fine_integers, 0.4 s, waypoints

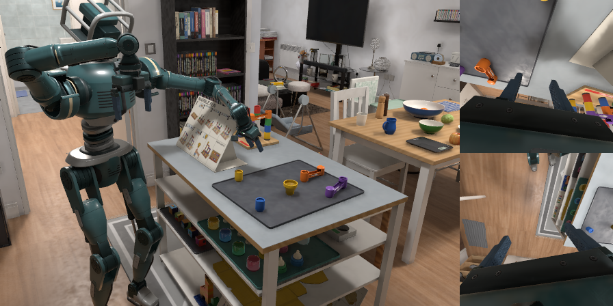R 443 -187 431, 0 0 -100, 0 100 0, 110. L 510 438 136, 15 47 -87, -95 31 0, 56. Base. Camera 1402 -973 779, -55 75 -38, 80 60 1
44258,-18714,43124,14,31413,-3,11000,50956,43783,13606,-15850,21763,4246,5587,0,0,0

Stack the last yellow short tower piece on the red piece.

44256,-18707,43167,13,31413,6,11000,49861,33764,10283,-14799,22288,4100,5587,-8,-2,-2
